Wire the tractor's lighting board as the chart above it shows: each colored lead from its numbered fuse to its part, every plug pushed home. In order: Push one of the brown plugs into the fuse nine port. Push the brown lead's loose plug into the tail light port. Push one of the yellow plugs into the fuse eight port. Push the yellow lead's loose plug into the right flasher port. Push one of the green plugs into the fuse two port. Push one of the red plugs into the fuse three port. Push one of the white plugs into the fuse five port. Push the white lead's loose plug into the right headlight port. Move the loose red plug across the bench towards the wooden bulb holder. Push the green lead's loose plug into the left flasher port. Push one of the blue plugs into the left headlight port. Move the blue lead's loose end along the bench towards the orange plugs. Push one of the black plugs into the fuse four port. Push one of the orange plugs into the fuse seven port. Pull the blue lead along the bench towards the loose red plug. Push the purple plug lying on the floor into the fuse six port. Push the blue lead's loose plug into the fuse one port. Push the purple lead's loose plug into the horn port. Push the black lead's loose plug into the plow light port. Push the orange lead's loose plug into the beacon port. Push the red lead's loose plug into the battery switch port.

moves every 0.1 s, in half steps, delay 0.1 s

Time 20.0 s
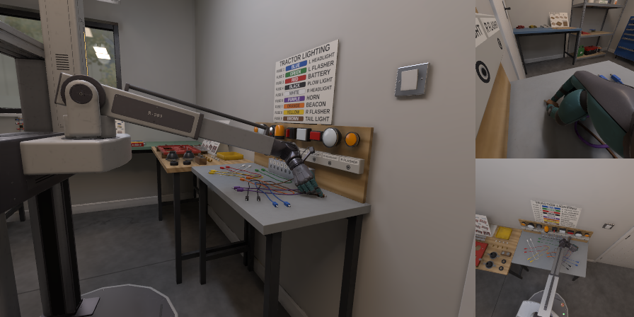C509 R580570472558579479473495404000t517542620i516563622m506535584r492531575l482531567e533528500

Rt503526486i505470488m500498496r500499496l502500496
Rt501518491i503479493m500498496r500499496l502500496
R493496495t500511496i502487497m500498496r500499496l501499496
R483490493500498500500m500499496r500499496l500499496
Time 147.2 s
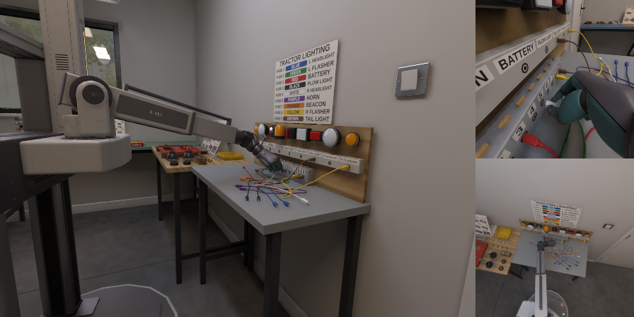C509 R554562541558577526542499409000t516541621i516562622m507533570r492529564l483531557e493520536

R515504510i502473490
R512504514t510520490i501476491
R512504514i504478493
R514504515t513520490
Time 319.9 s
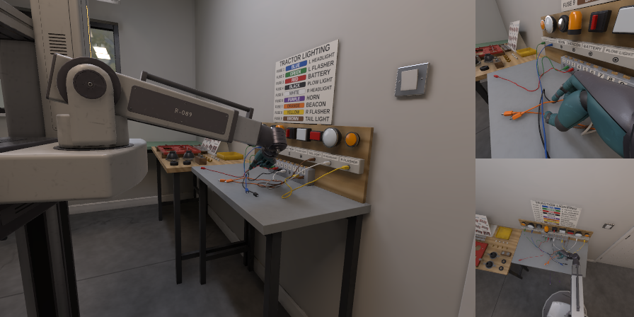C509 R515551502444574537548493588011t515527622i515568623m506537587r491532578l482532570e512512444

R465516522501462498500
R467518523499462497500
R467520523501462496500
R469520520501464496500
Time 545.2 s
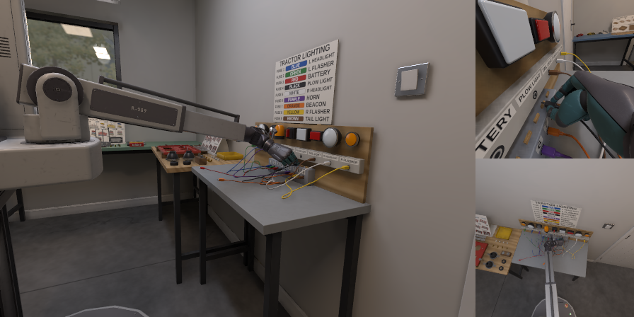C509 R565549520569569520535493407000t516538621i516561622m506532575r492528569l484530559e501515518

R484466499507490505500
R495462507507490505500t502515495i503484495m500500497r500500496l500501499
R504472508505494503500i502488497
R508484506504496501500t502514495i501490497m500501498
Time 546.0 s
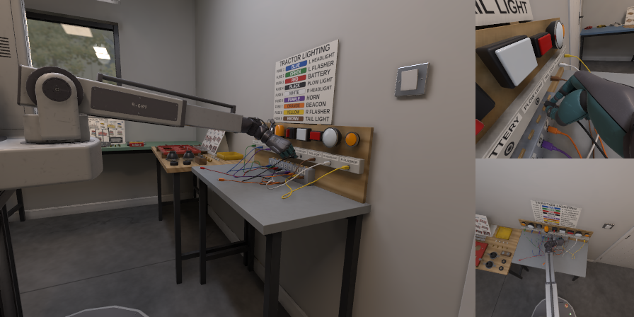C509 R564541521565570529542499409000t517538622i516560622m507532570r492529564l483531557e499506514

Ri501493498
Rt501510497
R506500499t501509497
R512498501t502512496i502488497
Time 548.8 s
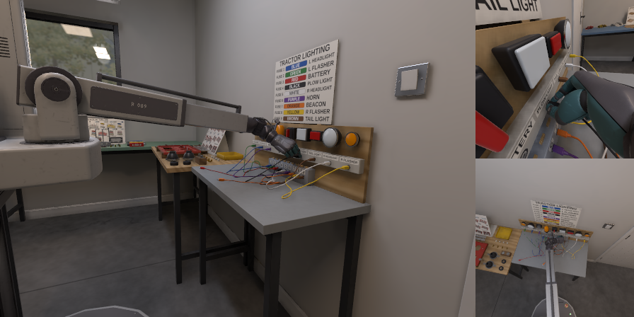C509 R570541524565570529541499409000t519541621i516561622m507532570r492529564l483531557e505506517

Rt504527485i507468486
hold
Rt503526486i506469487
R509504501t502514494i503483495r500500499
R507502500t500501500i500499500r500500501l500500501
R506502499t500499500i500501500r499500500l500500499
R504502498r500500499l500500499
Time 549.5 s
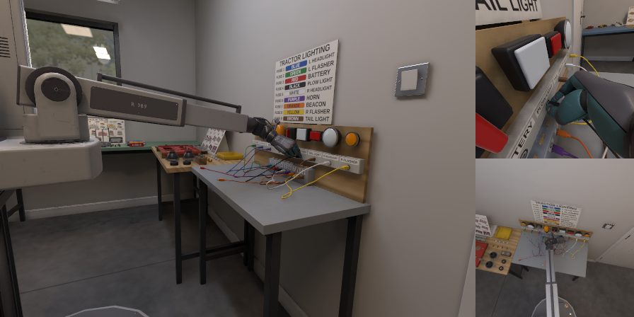C509 R570541524565570529542499409000t518540621i516563622m507532570r492529565l483531557e505506517

R502502497t501499500r500500499l501500500
R501500496i500501500l500500501
R499500494498500503500t501497499i500503500
R496500495496500509500
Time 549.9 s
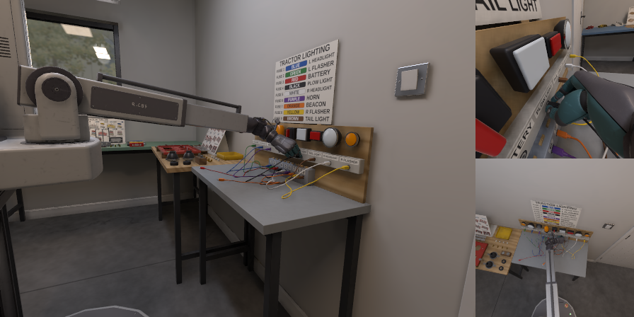C509 R570541523565570529542499409000t519537622i516564622m507532570r492529564l483531556e505506516

R493498495495502514500i500501500
R491498496495502514500
R492498497495500511500i500498500
Rt499500501i500498500m500500502r500500501l501500502
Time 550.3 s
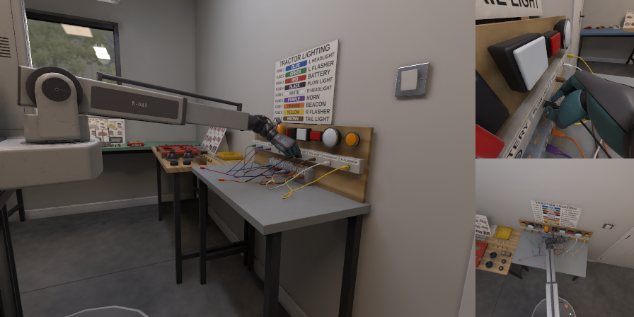C509 R568541522559576526541499409000t519536620i516565622m507532570r492529564l482531557e506503517

Rt498496501i500499500m500501508r500500503l501499505
Rt497495501m500501506r499501509l500499507
R501500498t497500501i500501500m499504514r499503512l499502512
Rt498504501i500499500
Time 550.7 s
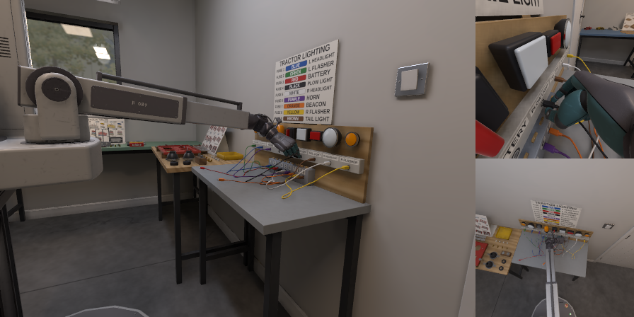C509 R568541522558578525541499409002t517532622i516564622m507533576r492529571l483530562e506502517

Ri500499500
Rt499505500r500500501
Ri500497500
R501500498t499500499i500495499
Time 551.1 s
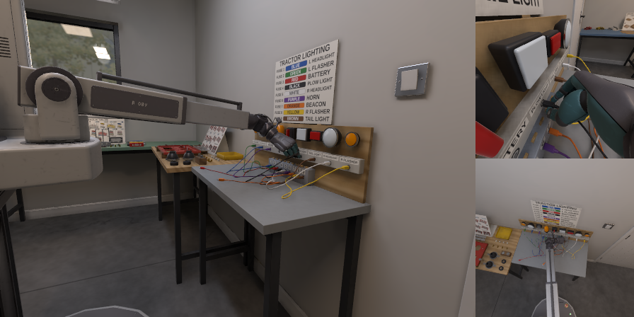C509 R567541522558578525541499409000t515537623i516563622m506536586r491532578l482533570e506502517

hold
Rt501508497i501494499r500500499
Rt503522491i503483495m500498497r500499496l501499498
Rt505533483i506471488m500498496l501499496
Rt505533481i506467485m501498496r500499496l502499496
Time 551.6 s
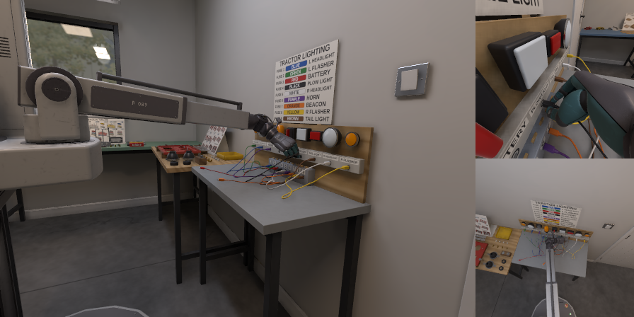C509 R568541522558578525541499409000t515539622i516560622m506536585r491531577l482532569e506502517

Rt504530484i506469487m501498496r500499496l502500496
Rt503527486i505472488m500498496r500499496l502500496
Rt503525488i505475490m500498496r500499496l501499496
Rt503523489i504478492m500499496r500499496l500499496
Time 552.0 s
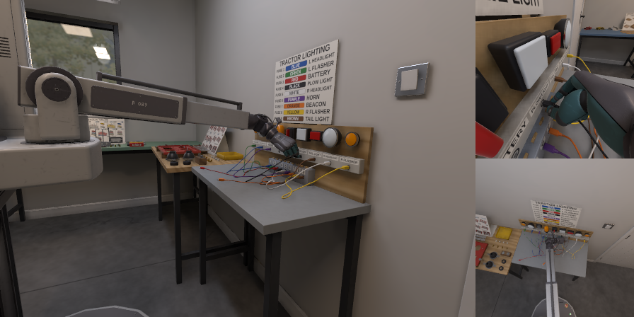C509 R568541522557578525541499409000t515539622i516560622m506534582r492530572l484532563e506502517

Rt502521490i503480493m500499496r500499496l500499496
R503500499t502521491m500499496r500499496
R506500502m500499496r500499496l500500498
R507502505t503521490i504479493m501499496r500500496l500501498
R507502507m501499496
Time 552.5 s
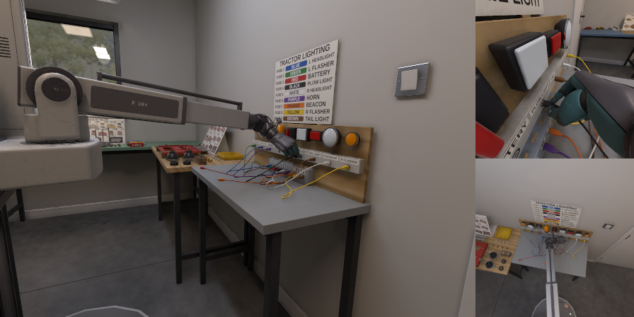C509 R568541522557578525541499409000t514539622i516560622m506533577r492528567l483530558e507502517

R508502510t504521491m500499496r500500497
R508502513t504519492m500499496r500500497
R508504513
R509504508t505518492i499480493m500500497r500501498
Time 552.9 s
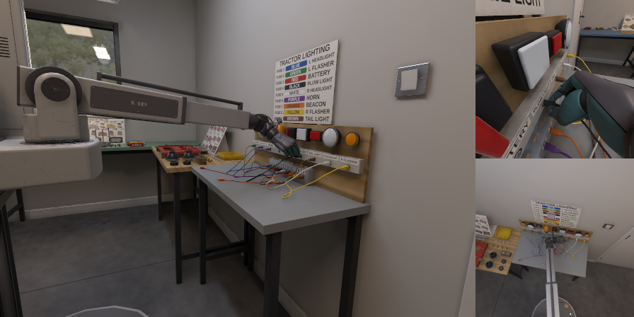C509 R568541523558578525541499409000t513540621i520561622m507532572r492528564l483531556e507503519

R511504505t506517492
R510504502i500481494
R509504501t508517493
Rt509518492
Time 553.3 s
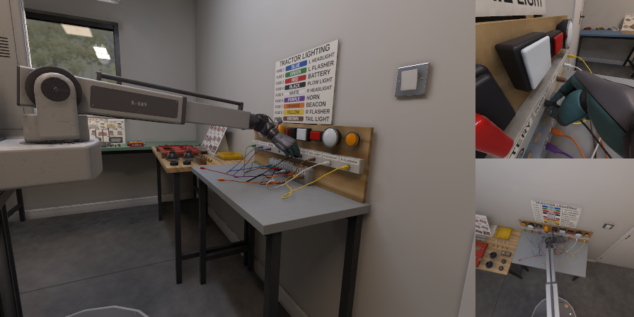C509 R569541523558578525541499409000t512539621i516560622m507532570r492529564l483531556e508503518

hold
Rt509518493i502485495
Rt509517494i502486496
R507504505t505508497i501493498r500500499
R505502503t499500500i500499500r500499500
R503502502t499499500i500499500r499500500
R503502499i500501500r500501500
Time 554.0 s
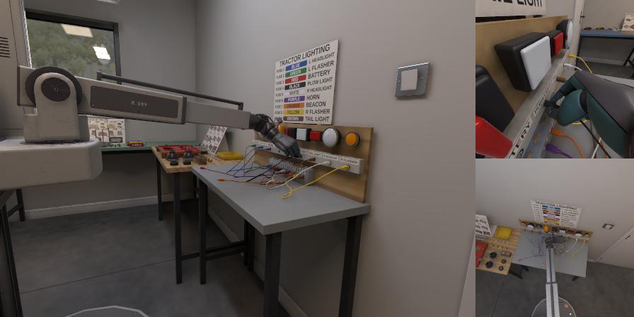C509 R569541523558578525541499409000t512538622i516561622m507532570r492528564l483531556e508502518

R501500498t500499499r500501500
R499500497t501498499i500501500m500500501
R493492493t501494500i500504501m500500502r500500501l500500501
R481482489t502493500i499506500m500501507r499501504l500499505
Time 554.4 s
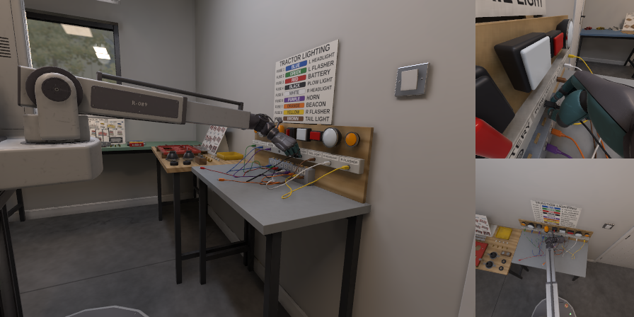C509 R569541523558578525541499409000t512536622i516562622m507532570r492529565l483531556e508502518

R463470484500494500500t502495500i499503500m500501506r499501506l500500509
R442462474500486500500i499500500m500503511l500501510
R428464467501476498500t501500500r500501503l500501506
R420476464501468498500r500501503l500501504
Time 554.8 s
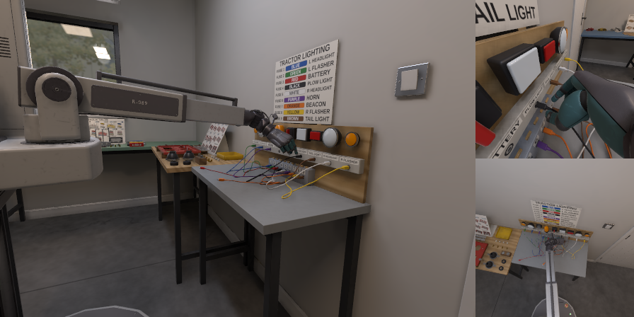C509 R559534519556578529548499412005t514530621i515566623m507534580r491530572l482531565e494496508

R422492465499464497500m499502504r500501503
R428506470499462497500m499501503r500501503l500501502
R435514472500462500500r500500502l500501502
R441518473500462500500l500501502
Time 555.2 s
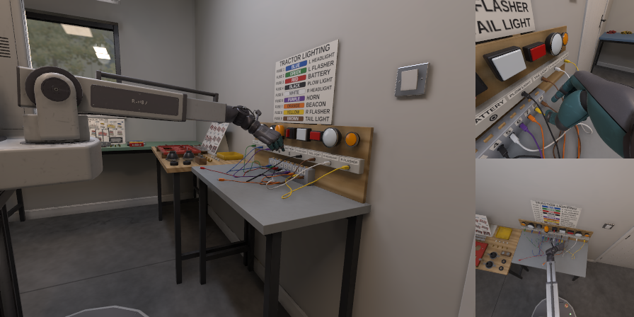C509 R544533513549577541567498425006t515530622i515565623m506536585r492532576l482532567e481496495

R447518475501462498500m500500501r500500501
R452516479501464498500r500500501
R459510481500470500500l500500501
R470506487500476500500
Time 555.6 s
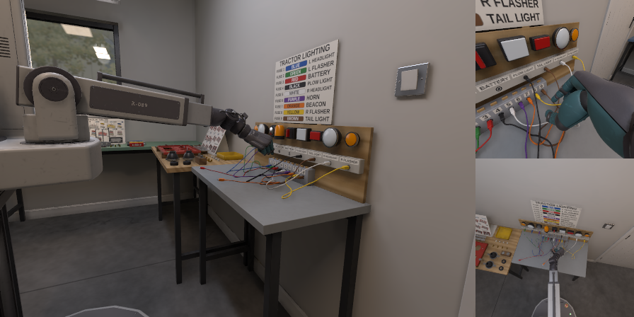C509 R531537508535576554586497449006t515530622i515565623m506536587r492532578l482533569e468499476

R484504491500484500500l500500502
Rl500500501
hold
hold
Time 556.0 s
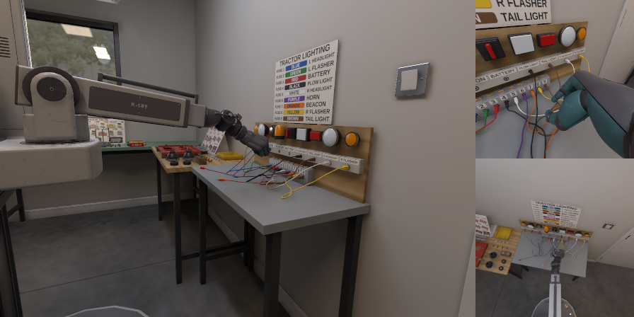C509 R527537506530576557590497457006t515530622i515565623m506536587r492532578l482533570e466499472

R500500500 B503503500
B512511500
B524521500
B533528500
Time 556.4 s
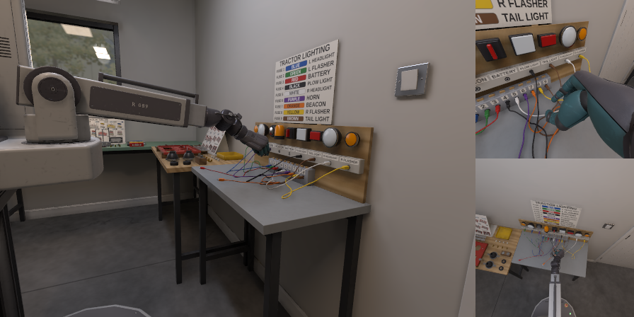C509 R527537508530576558590497457006t515530622i515565623m506536587r492532578l481533570e467499475

B534529500
B529525500
B518516500
hold
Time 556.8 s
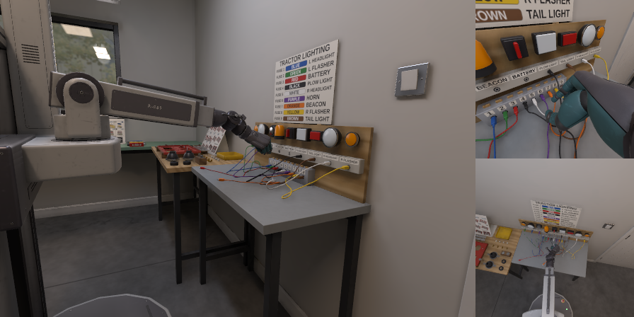C509 R533538528530576557590497457006t515530622i515565623m506536587r492532578l481533570e472499494

hold
hold
hold
hold
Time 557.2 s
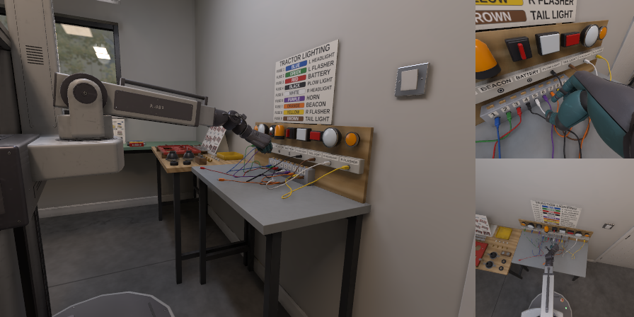C509 R533537528530576557590497457006t515530622i515565623m506536587r492532578l481533570e472499494

hold
hold
R495504497500492500500
R489508495500484500500
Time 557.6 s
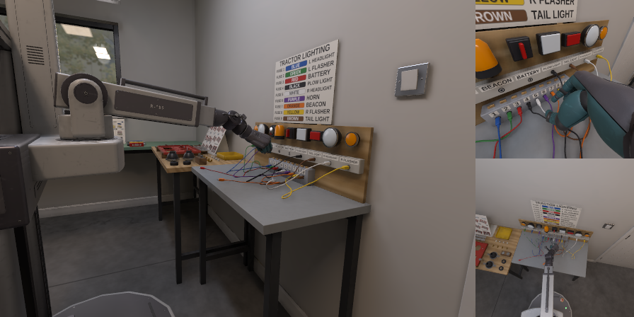C509 R533537528530576558591497458006t515530622i515565623m506536587r492532578l481533570e472500494

R483510493500476500500
R480510491501470498500t500498500i500502500
R478510490499468497500t500497500i500503500
R476510488499468497500
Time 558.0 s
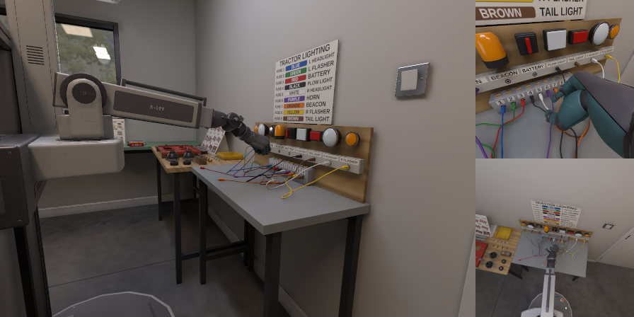C509 R529539527521576562596496472006t515530622i515566623m506536587r492532578l481533570e471501488

R476512488500470500500
R475512490500470500500
R472512491500466500500
R471514489500464500500
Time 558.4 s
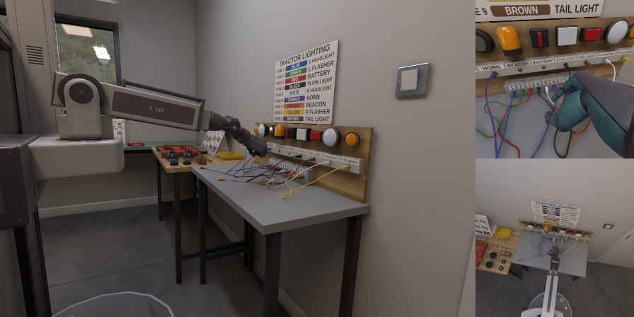C509 R523542525507576564600495494010t515527622i515568623m506536587r492532578l481533570e470503480

R468516490499462497500
R466516489499462497500
R464514489501462498500
R464516489500460500500
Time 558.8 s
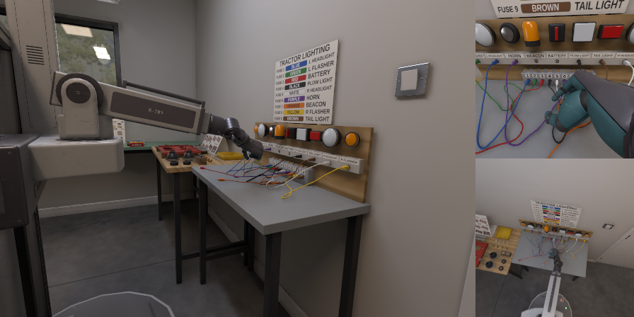C509 R515545523491576564598493521010t515527622i515568623m506536587r492532578l481533570e471506472

R464518489500460500500
R465518490500460500500
R465518490500460500500
R465520490498458499500
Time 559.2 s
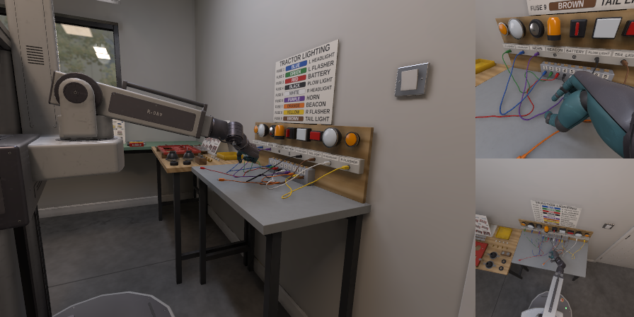C509 R506548520473576559586492550010t515527622i515568623m506536587r492532578l481533570e475509466

R465522490498458499500
R465522490497460501500
R464522492499460502500
R469524493500460500500
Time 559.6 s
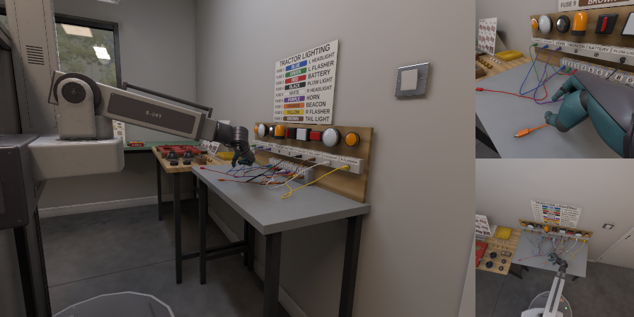C509 R497552518459577548568491573010t515527622i515568623m506536587r492532578l481533570e480513464

R471526492498460499500
R475528495497462501500
R479526495497468501500
R485524497499474502500
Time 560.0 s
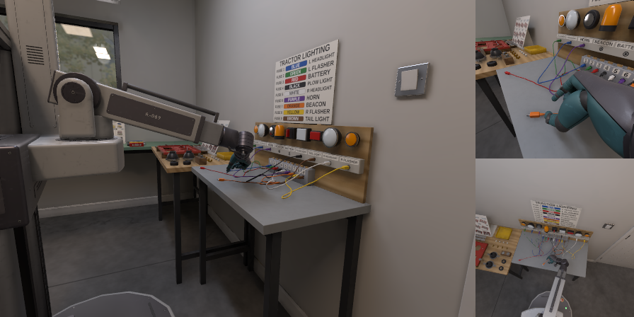C509 R491557516449578537548490587010t515527622i515568623m506536587r492532578l481533570e484516465

R491522499500482500500
R496520499500488500500
R498512499
hold
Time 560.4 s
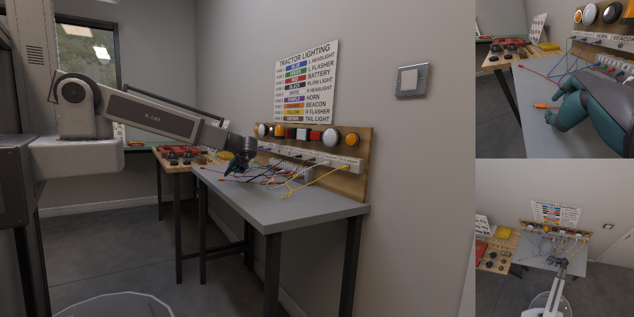C509 R489561515444578529535490593010t515527622i515568623m506536587r492532578l481533570e488520466

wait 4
R502500501
hold
hold
R489506516
R477510530500498500500t501502500i500502500
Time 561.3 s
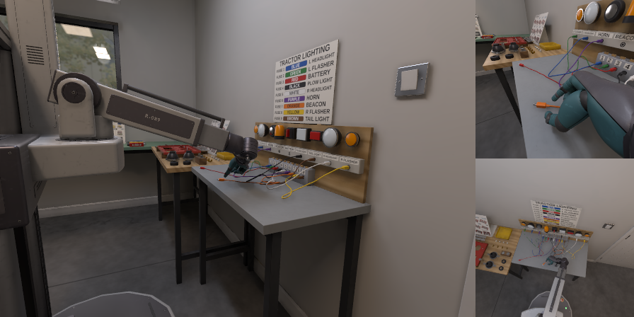C509 R489562516444578529535490593010t515527622i515568623m506536587r492532578l481533570e488521467

R474518531t501505500i500499500
R480524522501498498500t500505500
R487528515t500504500
R494530508t500503500i500499500
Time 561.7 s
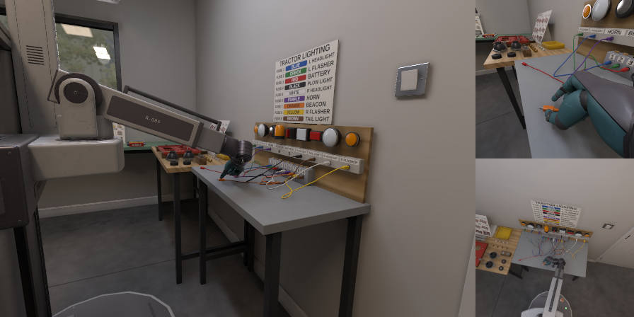C509 R483566521444578528533490594005t515532622i515567623m506536587r492532578l481533570e484523471

R498520503t500503500i500499500
R500508500t500503500i500498500
R500504500t499503500
R502504501i500498500
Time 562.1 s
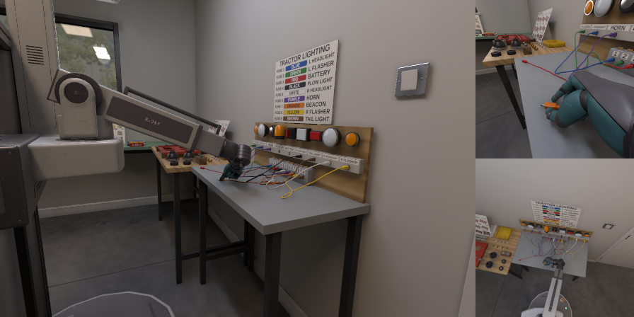C509 R483570522444578528533490594000t516536621i516565623m506536587r492532578l481533570e483527472

Rt499502500i500496499
R502502501t498502500i500496499
Rt498502501i500498500
Rt499504498l501500500
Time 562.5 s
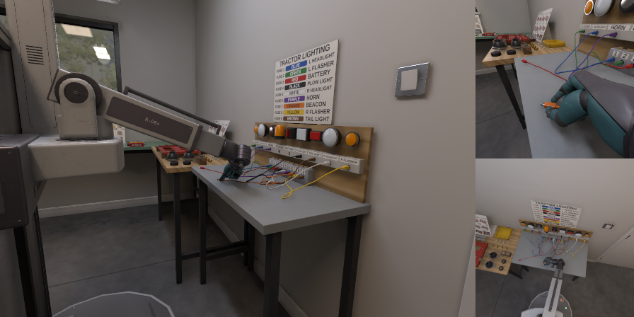C509 R483570522444578528533490594000t517537622i516563622m506536587r492532578l481533570e483527472

Rt501517492i503485496m500499496r500499496l501499498
Rt503528484i505471489m501498496l502499496
Rt502521489i504476491m501498496r500499496
Rt500512495i501487496m500498496r500499496l502500496
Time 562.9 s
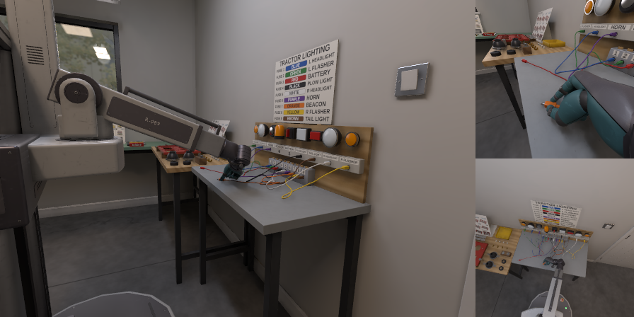C509 R483570522444578528533490594000t517540620i517561622m506535584r492531575l482532567e483527472

Rt500510496i501489497m500498496r500499496l501499496
Rm500498496r500499496l501499496
Rt501511495m500499496r500499496l501499496
Rt501512495i502486496m500499496r500499496l501500496
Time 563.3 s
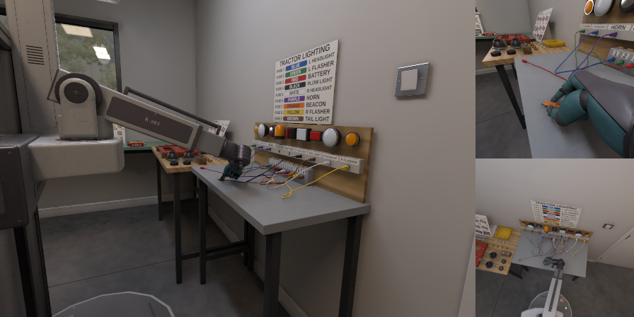C509 R483570522444578528533490594000t517540621i516562622m506533580r492529570l483530561e483527472

R503494499m500499496r500499496
R504484501i502487496m501499496r500499496l500500498
R510472500500504500500i502487497m501499496r500500496l500500498
R520460499499512502500m500499496
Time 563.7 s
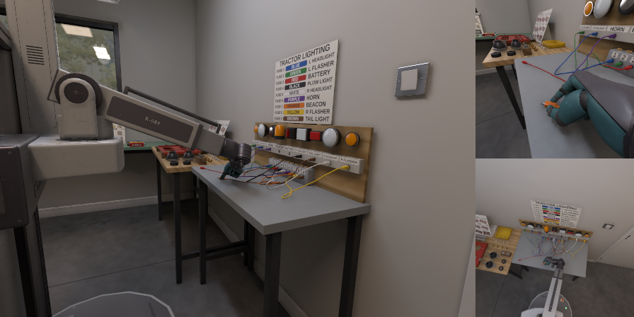C509 R483568522444578528533490594000t516540621i516562622m507532575r492528567l483530558e483526472

R530454499501522503500
R537456499501530503500t501515495i502485496m500500497r500500497
R542462500502536501500t502516494m500501498
R540468501502538501500t502519492i502483495m500501498
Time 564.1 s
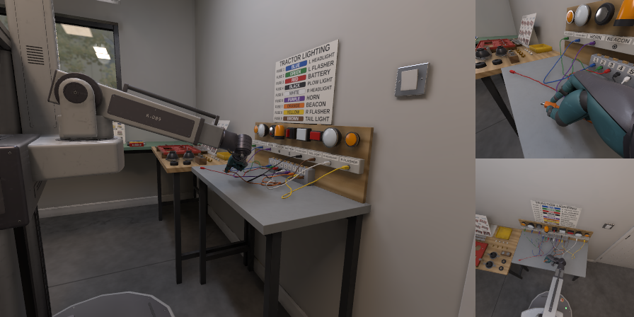C509 R491557522450577539552491585000t516539622i516560622m507532571r492528564l483530556e482517469

R539474503501538503500t503521491
R538478505499540502500i503483494
R538480505500540500500t503522490i503482494
R537482506502538501500i503480494
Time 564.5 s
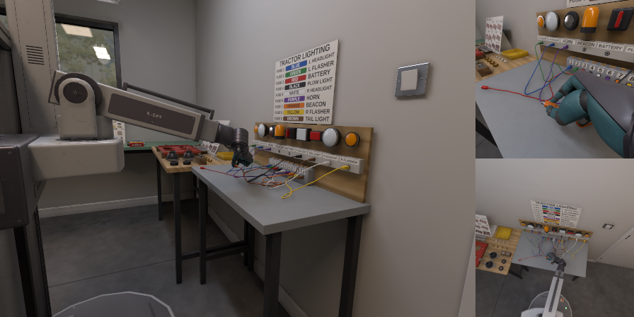C509 R498553524460577550572492569000t517540622i516561622m507532570r492528564l483530556e479513469

R536486508502538501500t502524488i504476491
R535488510500538500500t503525487i505473490
R532488510500538500500t502524488i504476491
R531488512499540502500t502523489i502477492
